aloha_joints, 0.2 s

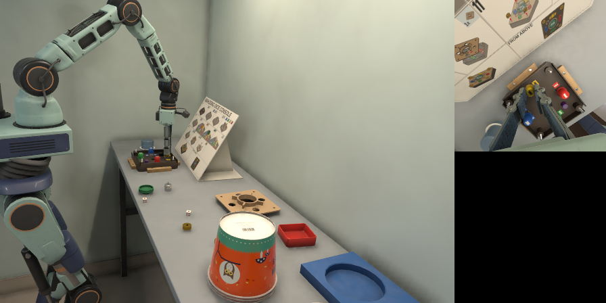R joints -4 48 11 98 -14 35 60, 534 105 62, 0 0 -100, -60 -80 0, 21. Torso joints 416. Base. Camera -149 -1209 543, 58 75 -31, 80 -59 7
[-0.061, 0.833, 0.193, 1.713, -0.251, 0.619, 1.045, 0.15, 0.416, 0.000, 0.000, 0.000]

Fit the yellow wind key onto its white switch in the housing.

[-0.064, 0.839, 0.191, 1.710, -0.251, 0.616, 1.045, 0.12, 0.416, 0.000, 0.000, 0.000]
